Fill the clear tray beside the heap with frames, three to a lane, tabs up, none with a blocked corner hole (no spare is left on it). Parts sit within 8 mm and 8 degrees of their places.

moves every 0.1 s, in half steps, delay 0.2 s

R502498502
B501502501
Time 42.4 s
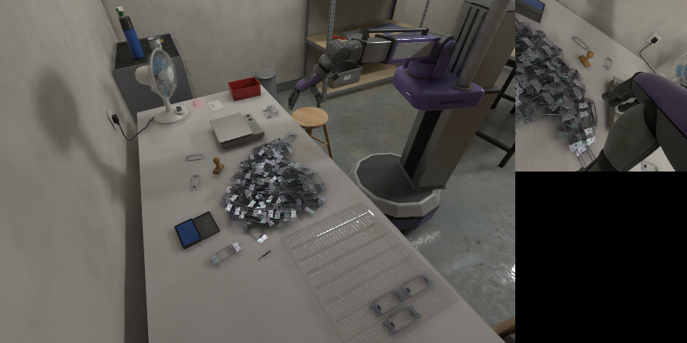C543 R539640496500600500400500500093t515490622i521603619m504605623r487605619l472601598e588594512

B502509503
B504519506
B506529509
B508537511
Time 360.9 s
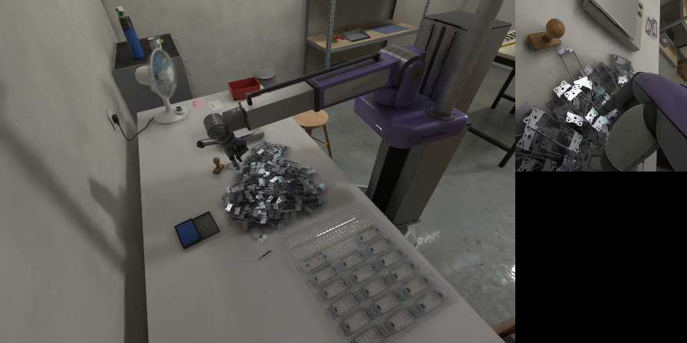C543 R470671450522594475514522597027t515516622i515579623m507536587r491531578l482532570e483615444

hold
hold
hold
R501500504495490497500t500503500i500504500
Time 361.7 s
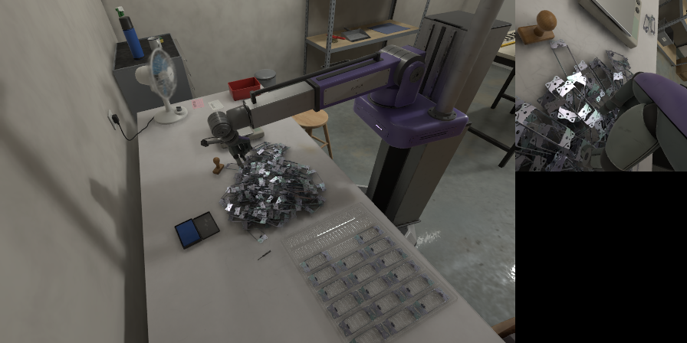C543 R472671451529592472505528596023t515521622i515580623m507537587r491531578l482533570e484615446

R501506513457426491500t500499500i500504500
R503504515458424493500t501507498i501496499m500499498r500500498l501500499
R503504515460420498500t500501500i500496500m499500500r500500499l501500500
R501504516463420500500
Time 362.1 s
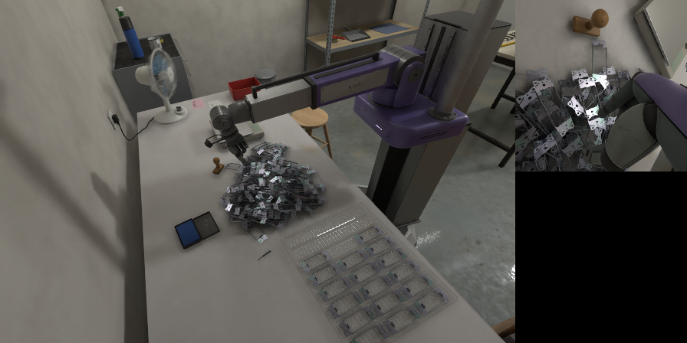C543 R473672452550580468465553577019t515523622i515577623m507537587r492531578l482533570e485615456

R502504521466420505500m500500501l500500501
R499502524467420509500
R498502528469420512500
R496502530472420517500
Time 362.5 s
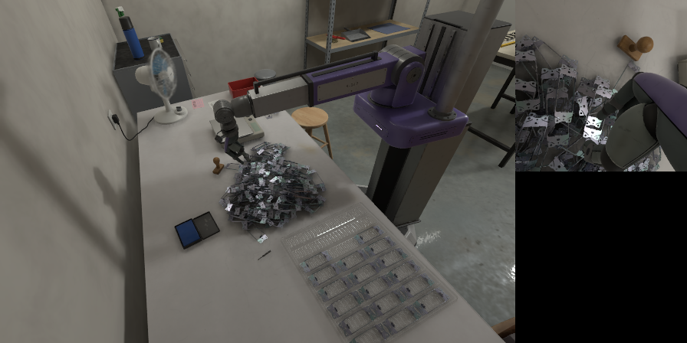C543 R473673456563575480433565535015t515524622i515571623m506536587r492531578l482532570e487615465

R493502531475420521500
R491500533478418526500
R488500536482420527500
R484502539485420532500
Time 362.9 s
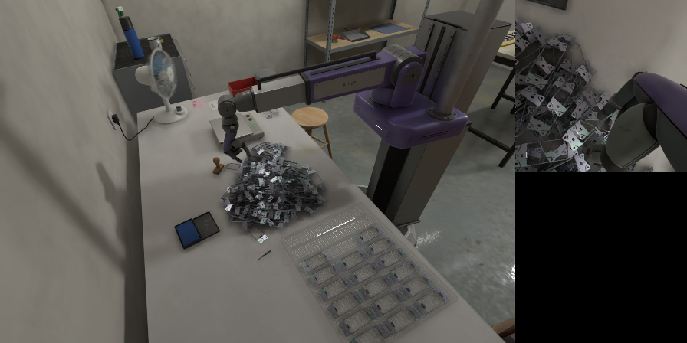C543 R472674462558581500420557483015t515524622i515571623m506536587r492531578l482532570e489616474

R481502541487422534500
R479502541490424537500
R480502539494430538500
R483502531497444532500
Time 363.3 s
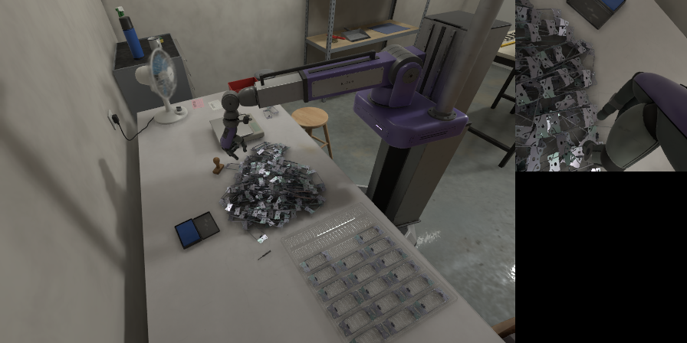C543 R467675470534592517430537439015t515524622i515571623m506536587r492531578l482532570e492616484

R489500524499462522500
R495498513499480512500
R499498506
hold
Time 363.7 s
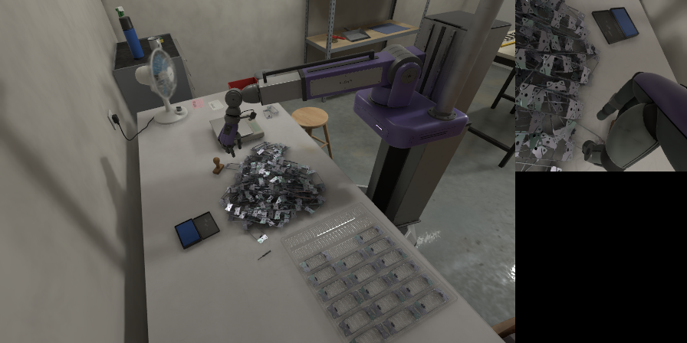C543 R463676475512597523446526420015t515524622i515571623m506536587r492531578l482532570e494617489

hold
R519496490501500496500t500499500i500501500
R540494476500500492500t500495500i500505500
R573490456497502485500t500494500i500506500
R600486443496502479500
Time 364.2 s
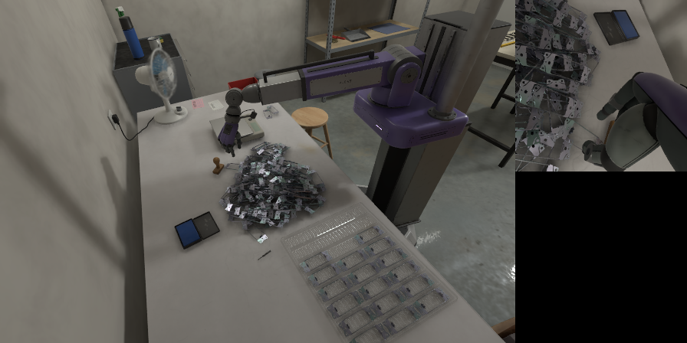C543 R465675474513596523447527420016t515523622i515572623m506536587r492531578l482532570e496617487

R620484435499502475500
R628484437499502473500
R628484443502504472500
R625484451502502472500
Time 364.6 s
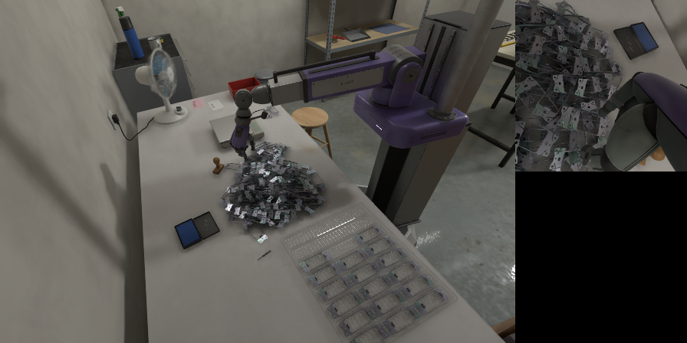C543 R484673463526594522449532420024t515518622i515577623m506536587r492531578l482532570e509615478

R600486464503502478500
R570490476501502484500
R537494489
R515498497499500496500
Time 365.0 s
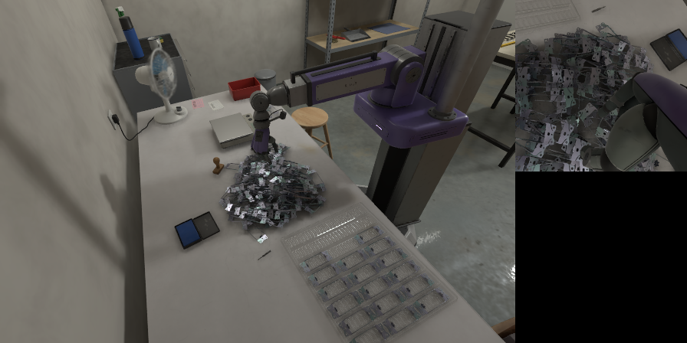C543 R506670454540589523454541421024t515518622i515577623m506536587r492531578l482532570e521613472

hold
R500498502
hold
R502498498502506498500
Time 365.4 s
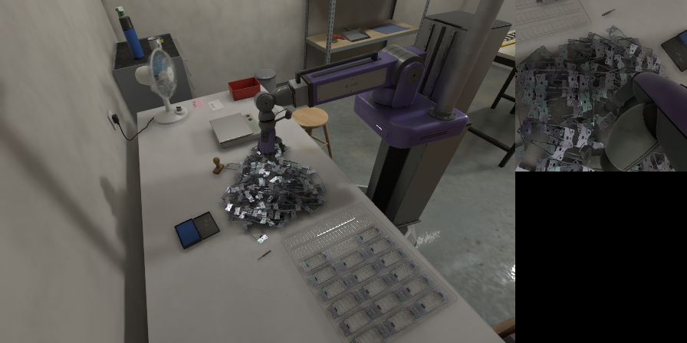C543 R509670453542588523455542421024t515518622i515577623m506536587r492531578l482532570e522613471

R508500493506514493500
R518502483513530488500
R528502473522548484500
R534502466528562481500
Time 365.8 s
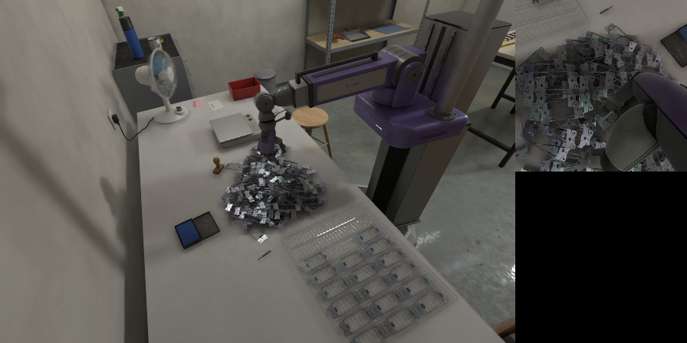C543 R511670452548585522450547428024t515518622i515577623m506536587r492531578l482532570e523613469

R532502464530570482500
R530502463532574486500
R528502463533576491500
R526500465534576495500
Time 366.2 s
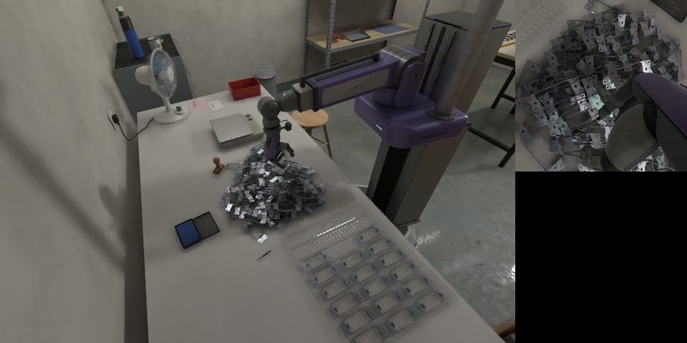C543 R518671444565575512432565466024t515518622i515577623m506536587r492531578l482532570e526613460

R523500468535576499500
R519500469534576505500
R516500473532576511500
R514498474532576515500
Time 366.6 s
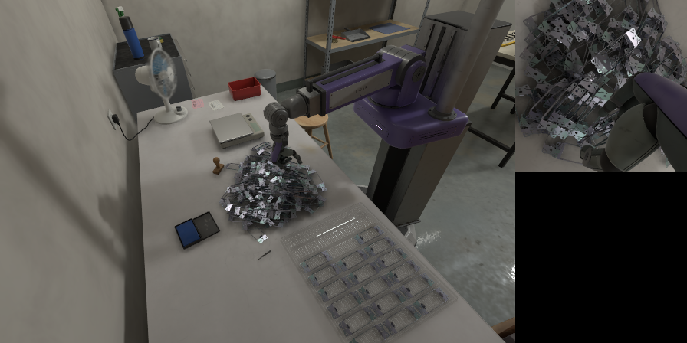C543 R522671437568573495428567517024t515518622i515577623m506536587r492531578l482532570e531613450

R511496478531576519500
R510496482528576522500
R510498484527576526500
R509498488527572528500
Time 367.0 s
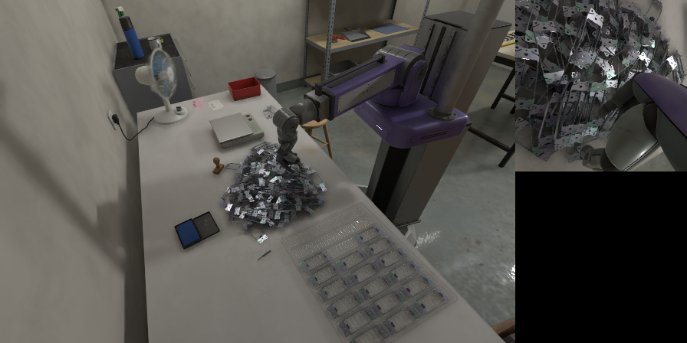C543 R524671432552583480442551563024t515518622i515577623m506536587r492531578l482532570e538612440

R508498491526572532500
R509498496525572536500
R511498498524570540500
R512500501522566541500
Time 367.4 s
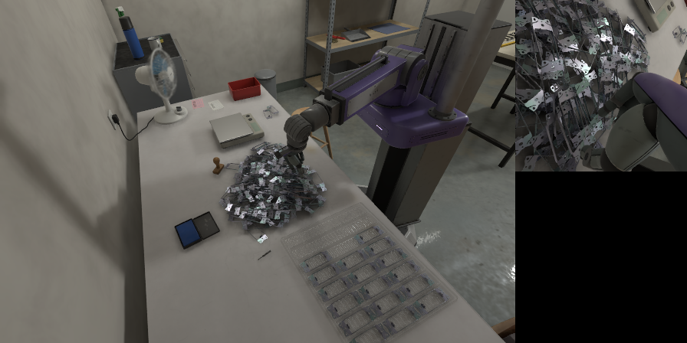C543 R524671430522595478472528592024t515518622i515577623m506536587r492531578l482532570e544613432

R514500503520562543500
R513500507516554538500
R509500506512540529500
R505500505508524518500
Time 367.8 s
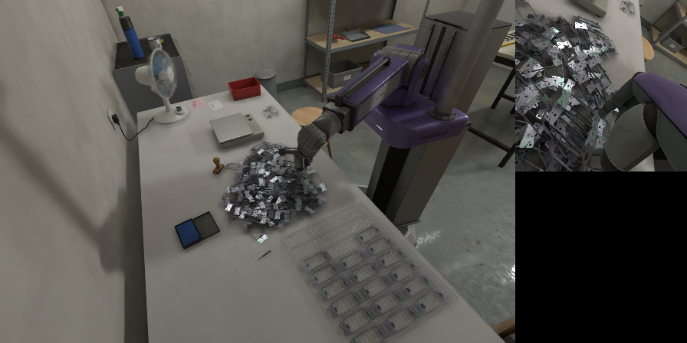C543 R526671430488599489507512599024t515518622i515577623m506536587r492531578l482532570e552616425

hold
hold
hold
hold
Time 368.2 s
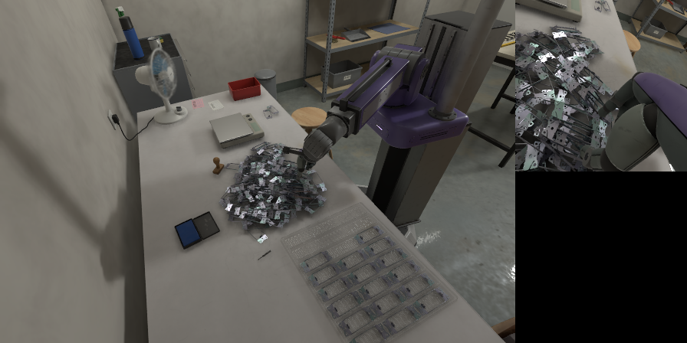C543 R526672431479598494516509598024t515518622i515577623m506536587r492531578l482532570e553617423

hold
hold
R499500504
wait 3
R493498494496490497500
R486498487495478495500
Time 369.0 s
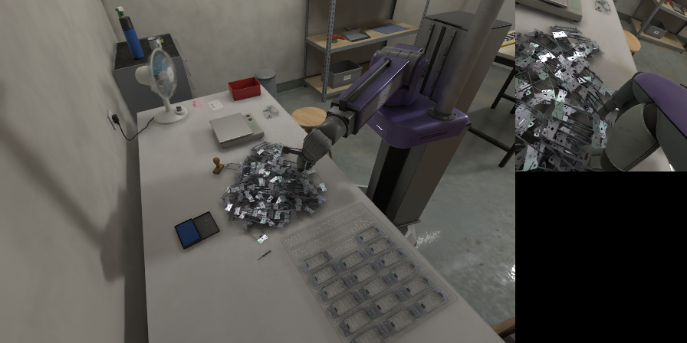C543 R526672431479598494516509598024t515518622i515577623m506536587r492531578l482532570e553618423

R472498476490458490500
R464498468486440487500
R458498465487428485500
R458498465489420485500
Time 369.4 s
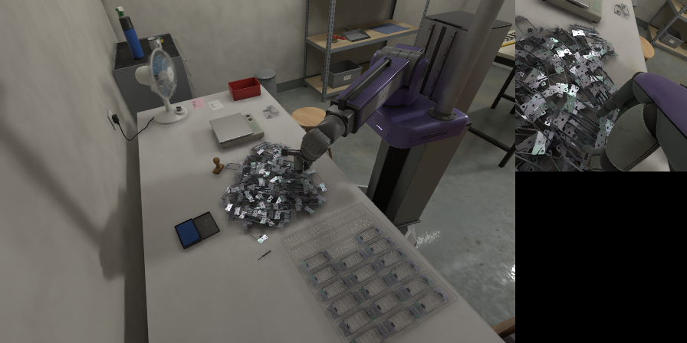C543 R522672427486598487499513599024t515518622i515577623m506536587r492531578l482532570e552617424

R460498469493418486500
R462498476496418489500
R467498483500418490500
R470498488504418491500
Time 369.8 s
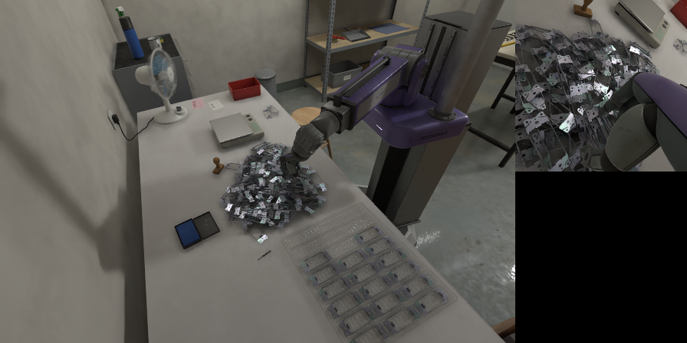C543 R514672420508597479446522581024t515518622i515577623m506536587r492531578l482532570e547614426

R473498494508416491500
R474498499509418494500
R476498507513420495500
R477500513517420495500
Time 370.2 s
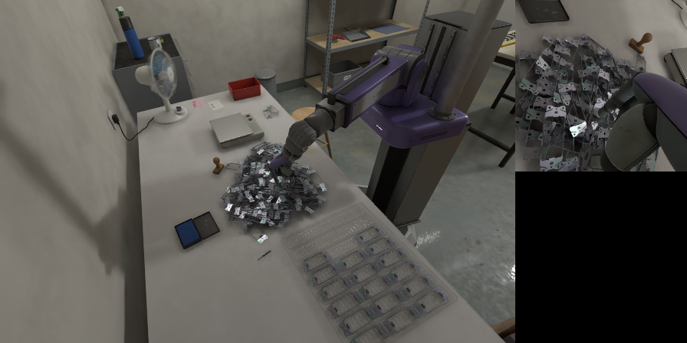C543 R509672418523597492413524543024t515518622i515577623m506536587r492531578l482532570e543614430

R477500520522420494500
R479500524524420495500
R480500528524420495500
R481500533526422493500
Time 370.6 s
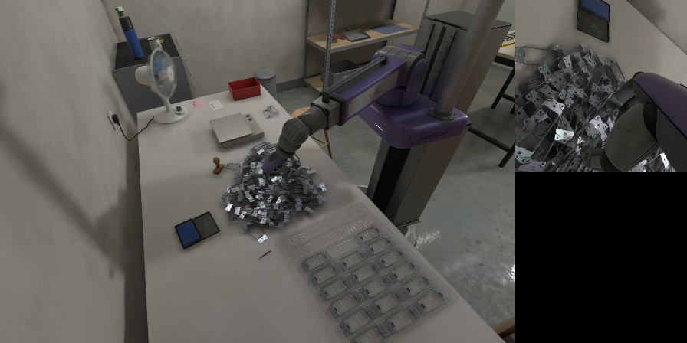C543 R505672422524595518403525496024t515518622i515577623m506536587r492531578l482532570e540614433

R482500537528424492500
R482500539530424492500
R485500544531422490500
R487502544531424488500
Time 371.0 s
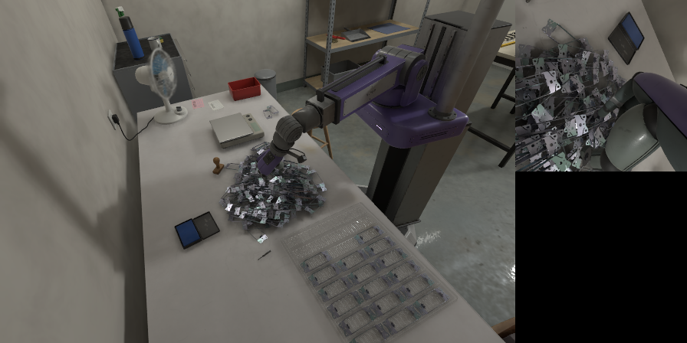C543 R501672428515590542415533459024t515518622i515577623m506536587r492531578l482532570e537614435

R488502547532426484500
R488502549530426484500
R490500549530424482500
R492500549531426480500
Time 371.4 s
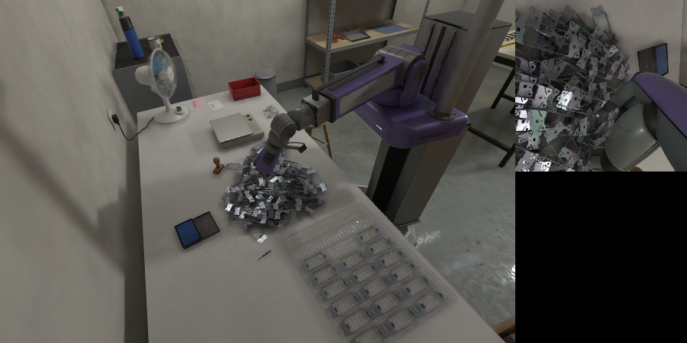C543 R497672438492577563452553430024t515518622i515577623m506536587r492531578l482532570e533615440

R496500546530424476500
R498500547528426473500
R501500545525426470500
R503500544523428470500
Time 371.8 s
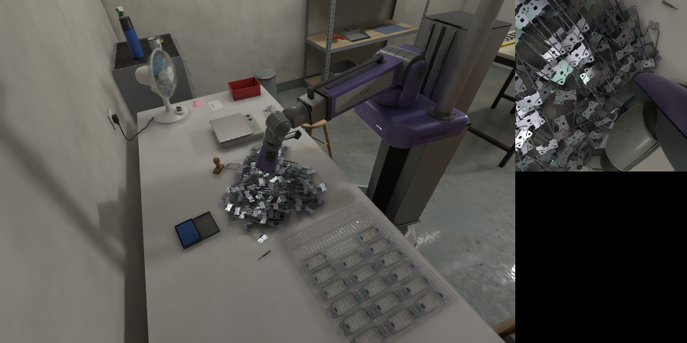C543 R495672448470567568498571429024t515518622i515577623m506536587r492531578l482532570e530615444

R505498542519428467500
R510496541518428465500
R512496539515428460500
R517496536513430460500
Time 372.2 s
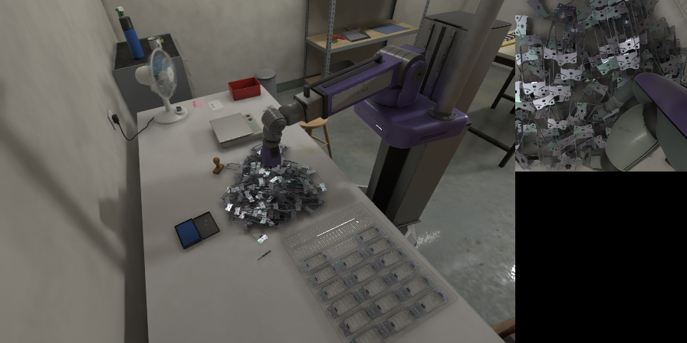C543 R496672455453567558544574450024t515518622i515577623m506536587r492531578l482532570e527615449

R520496533509434459500
R522496529506438460500
R519498525503452466500
R513498517501468476500
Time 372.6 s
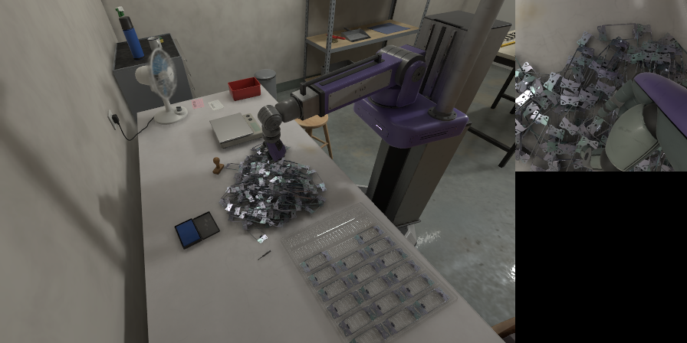C543 R499672461450577540578560482024t515518622i515577623m506536587r492531578l482532570e524615452

R506498509501484488500
hold
hold
hold
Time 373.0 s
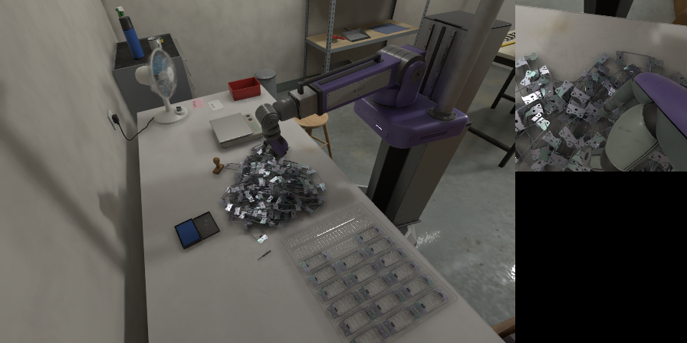C543 R501672462453582533586551495024t515518622i515577623m506536587r492531578l482532570e523615453

R497500495501510506500
R494500491499522512500
R488502481497538524500
R481502474493552533500
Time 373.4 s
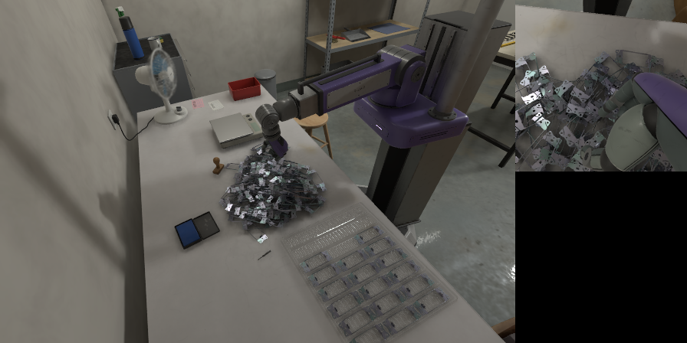C543 R501672462453580536584554490024t515518622i515577623m506536587r492531578l482532570e523615453

R480502467492564539500
R481502463487572540500
R484502460485574540500
R489502457482574537500
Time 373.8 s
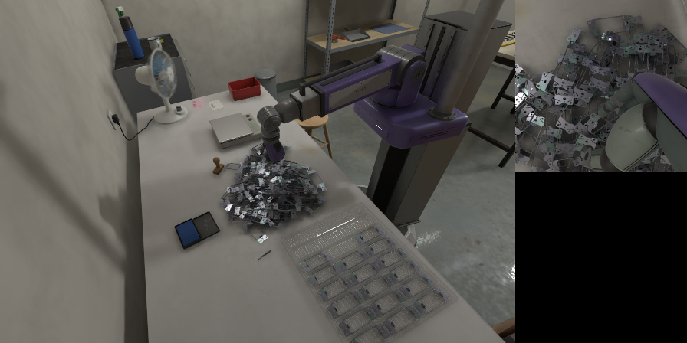C543 R497672456452571552558570458024t515518622i515577623m506536587r492531578l482532570e525615449

R493500456479574532500
R495500454475574530500
R496498452474574527500
R501498449470574524500
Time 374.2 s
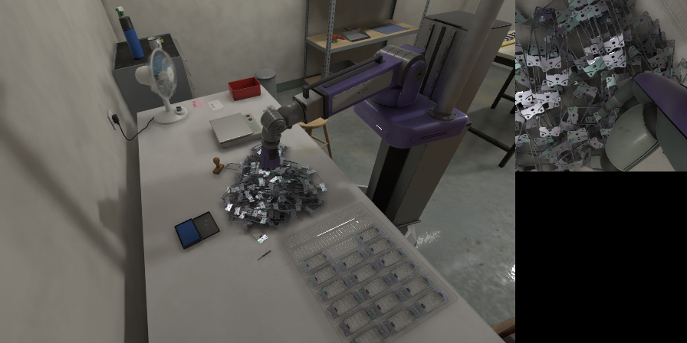C543 R495673448466569564514571431024t515518622i515577623m506536587r492531578l482532570e527615445

R504498450469574522500
R507498448468576518500
R507498448466576515500
R509498449465576513500
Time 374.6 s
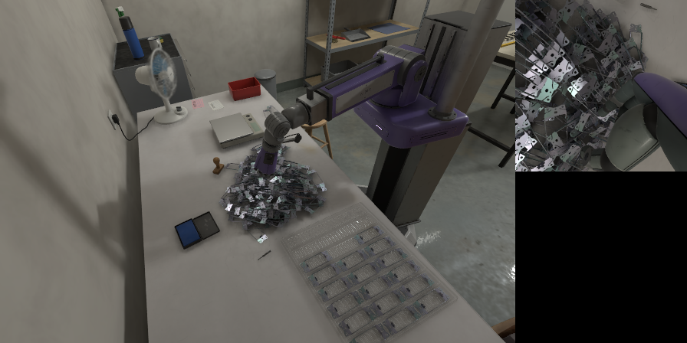C543 R496673438487578562467555424024t515518622i515577623m506536587r492531578l482532570e530615441

R513498450465576509500
R515498450466576507500
R515498450464576505500
R516500454465576503500
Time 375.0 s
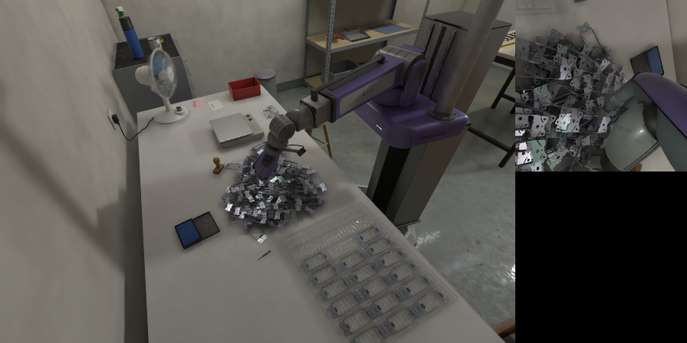C543 R499673428507588547432538437024t515518622i515577623m506536587r492531578l482532570e533615438

R517500457465578499500
R519500459468578497500
R520498463470580496500
R521500468471580494500
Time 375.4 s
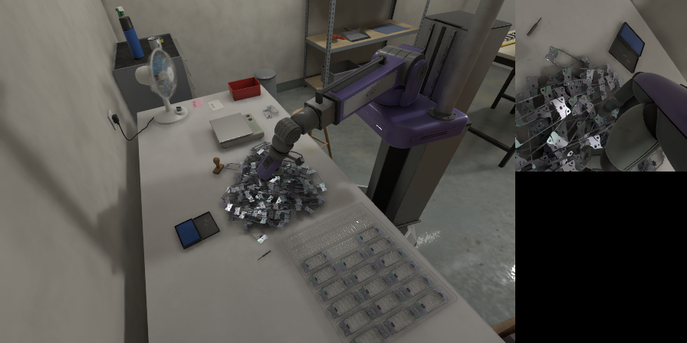C543 R503674416523596514406526477024t515518622i515577623m506536587r492531578l482532570e537615434

R521500470473580494500
R521502476475580493500
R523500480477582493500
R523500487479582492500
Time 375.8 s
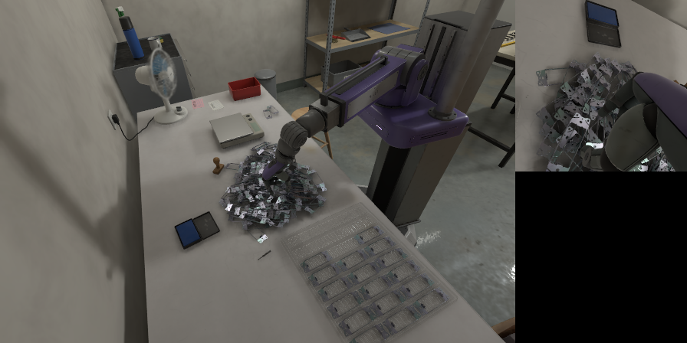C543 R507674409526595483407530523024t515518622i515577623m506536587r492531578l482532570e540616430

R522500490483582492500
R523502497485582493500
R526502503489582494500
R529500510491584494500
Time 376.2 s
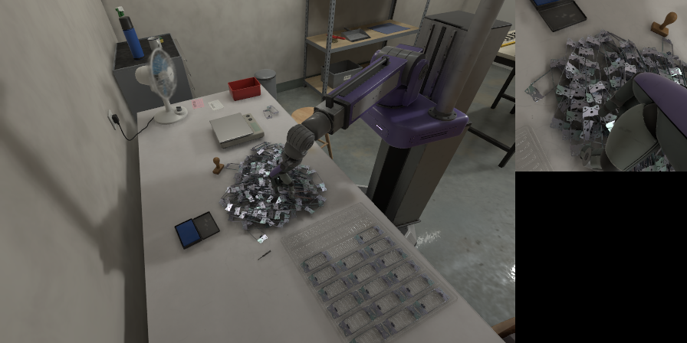C543 R511674406515590460433539563024t515518622i515577623m506536587r492531578l482532570e544616427

R532500515497584495500
R535500520501584496500
R537500526505582497500
R540500531506582499500
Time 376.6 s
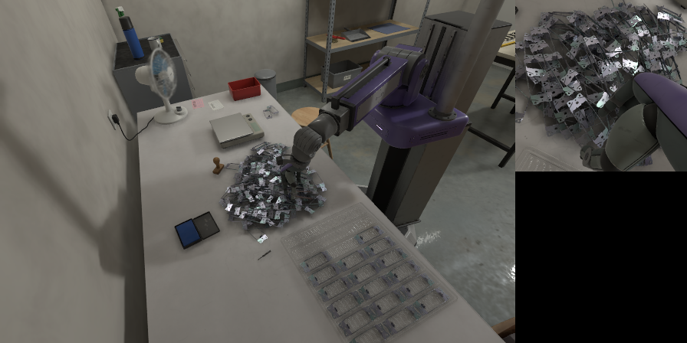C543 R516675408492589455478543588024t515518622i515577623m506536587r492531578l482532570e548616424

R542500535510580500500
R542500535514574501500
R535500530512560501500
R524500523508540500500
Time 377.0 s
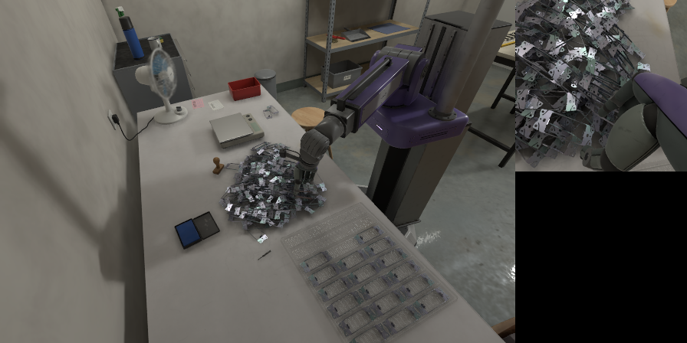C543 R523675414471591470525538589024t515518622i515577623m506536587r492531578l482532570e551616421

R512500513504520499500
hold
hold
R500498502500500500500
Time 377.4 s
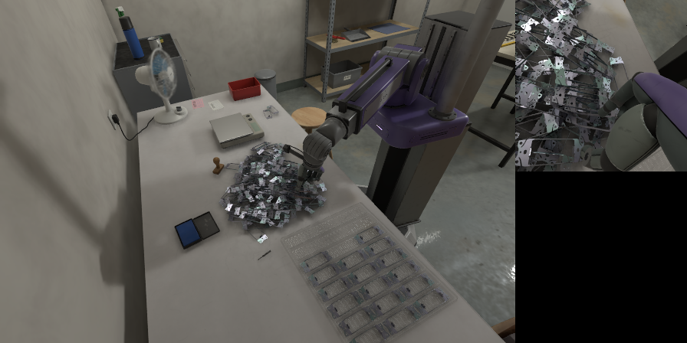C543 R526675417466592479541534584024t515518622i515577623m506536587r492531578l482532570e552617420

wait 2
R481500510500500498500
R459502522501500494500
R422504539502500488500
R395506553503500484500
